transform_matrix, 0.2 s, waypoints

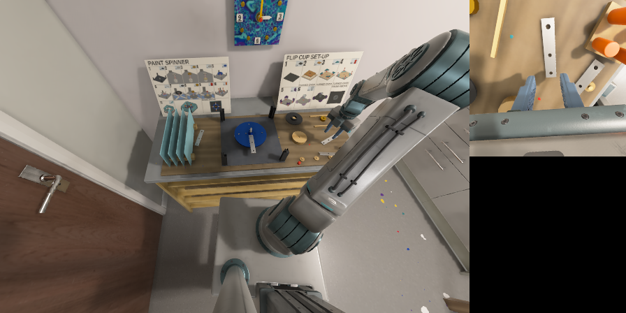R 489 -280 80, 0 1 -100, -82 -57 0, 35. Base. Camera -9 153 660, 51 3 -86, 5 -100 0
matrix: 0.570 -0.821 0.001 0.489 -0.821 -0.570 0.006 -0.280 -0.005 -0.004 -1.000 0.080; gripper: 0.035
base: 0.000 0.000 0.000

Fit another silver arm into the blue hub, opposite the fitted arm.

matrix: 0.561 -0.828 0.004 0.491 -0.828 -0.561 0.001 -0.291 0.001 -0.004 -1.000 0.073
base: 0.000 0.000 0.001
